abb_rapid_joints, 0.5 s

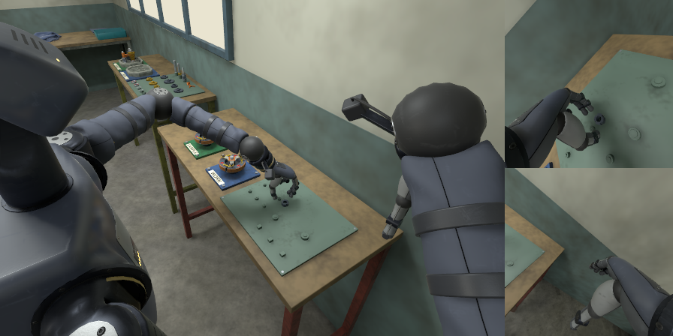R joints 100 59 -62 110 -101 99 -133, 505 -275 356, 0 0 -100, 100 0 0, 96, tips 15 -12 123, 21 106 124, 4 106 125, -13 107 122, -28 104 102. L joints 89 40 -107 98 54 -49 60, 604 135 43, 0 0 -100, -96 27 0, 39, tips 15 -20 124, 23 -74 125, 6 -74 125, -10 -40 66, -22 -39 59. Torso joints 697. Base. Camera 131 -389 672, 45 67 -60, 83 -56 0
T_ROB_R: MoveAbsJ [100.4,59.5,-62.1,110.3,-100.7,98.9,-133.4], vmax, fine, tool0;
T_ROB_R: g_MoveTo 96.0;
T_ROB_R: Set_thumb [14.9,-12.0,123.1];
T_ROB_R: Set_index [21.1,105.6,124.2];
T_ROB_R: Set_middle [3.9,106.3,125.3];
T_ROB_R: Set_ring [-12.5,106.7,121.6];
T_ROB_R: Set_little [-28.1,104.4,102.2];
T_ROB_L: MoveAbsJ [89.2,39.6,-106.8,97.8,53.9,-49.0,59.7], vmax, fine, tool0;
T_ROB_L: g_MoveTo 38.7;
T_ROB_L: Set_thumb [15.2,-19.9,124.0];
T_ROB_L: Set_index [23.4,-73.6,125.1];
T_ROB_L: Set_middle [6.1,-73.5,125.3];
T_ROB_L: Set_ring [-10.0,-40.2,66.3];
T_ROB_L: Set_little [-21.7,-38.9,59.5];
Set_torso [697.0];
Set_base [0.0,0.0,0.0];

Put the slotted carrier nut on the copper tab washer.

T_ROB_R: MoveAbsJ [100.2,60.0,-62.7,111.1,-100.8,98.0,-133.0], vmax, fine, tool0;
T_ROB_L: MoveAbsJ [86.3,37.3,-107.2,94.1,52.2,-46.3,59.1], vmax, fine, tool0;
T_ROB_L: Set_thumb [15.4,-19.8,124.0];
T_ROB_L: Set_index [23.4,-73.7,125.0];
T_ROB_L: Set_middle [6.1,-73.4,125.9];
T_ROB_L: Set_ring [-10.0,-40.2,66.5];
T_ROB_L: Set_little [-21.3,-38.9,58.8];
Set_torso [702.8];
